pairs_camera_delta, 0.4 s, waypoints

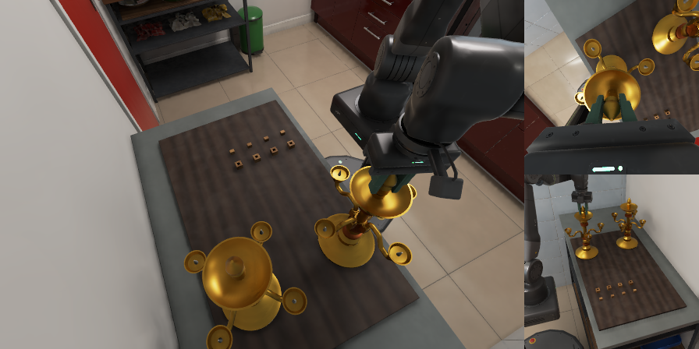R 219 20 457, 4 54 84, -100 5 2, 27. Base. Camera 1581, -4 -54 -84

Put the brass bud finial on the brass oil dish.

position x=-2 y=-2 z=+2 rotation rx=+0.3 ry=+2.0 rz=+3.1 grip=+11 | base forward=+0 left=+0 turn_left=+0.0
